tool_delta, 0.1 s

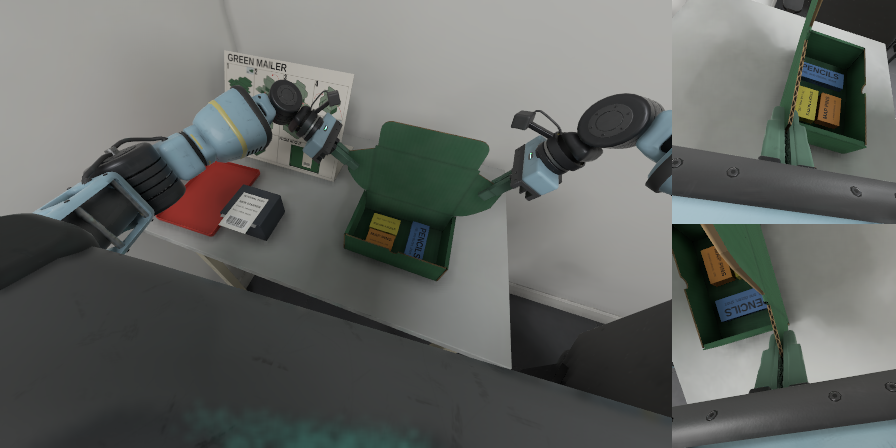R 324 387 354, -37 91 20, 45 -1 89, 2. L 44 403 466, 77 60 -22, -28 0 -96, 2. Base. Head 16 55. Camera 563, 0 82 57, 100 0 0

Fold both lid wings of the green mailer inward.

R502492499491501519498 L500509500517500487498 B500500500
